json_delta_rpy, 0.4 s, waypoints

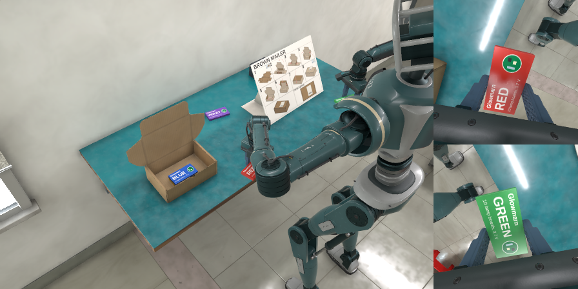R 330 -248 129, -1 0 -100, 97 -25 -1, 55. L 293 364 128, -1 0 -100, -97 -25 1, 55. Base. Camera -303 1009 1128, 55 -43 -71, -61 -79 0

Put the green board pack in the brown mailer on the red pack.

{"right": {"position": {"x": 0.3, "y": 0.1, "z": -0.1}, "grip": 0.43}, "left": {"position": {"x": 0.0, "y": -0.5, "z": 0.2}, "grip": 0.43}, "base": {"forward": -1.2, "left": 58.6, "turn_left": 0.1}}
